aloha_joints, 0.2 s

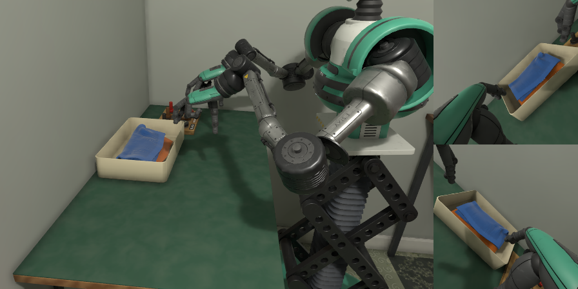R joints 15 49 -16 136 28 -81 36, 448 -206 186, 16 -2 -99, 98 11 15, 96, tips 15 -12 123, 24 101 126, 7 106 125, -10 40 66, -21 39 60. L joints 52 33 -60 124 21 -89 56, 461 24 189, 16 -1 -99, -96 21 -16, 96, tips 15 12 123, 24 -106 124, 6 -106 125, -10 -40 66, -21 -39 60. Torso joints 299. Base. Camera 396 909 557, 0 -90 -44, -100 -2 4
[0.911, 0.575, -1.043, 2.165, 0.372, -1.545, 0.975, 1.00, 0.015, 0.012, 0.123, 0.024, -0.106, 0.124, 0.006, -0.106, 0.125, -0.010, -0.040, 0.066, -0.021, -0.039, 0.060, 0.267, 0.852, -0.283, 2.366, 0.492, -1.421, 0.631, 1.00, 0.015, -0.012, 0.123, 0.024, 0.101, 0.126, 0.007, 0.106, 0.125, -0.010, 0.040, 0.066, -0.021, 0.039, 0.060, 0.299, 0.000, 0.000, 0.000]

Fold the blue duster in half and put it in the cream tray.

done
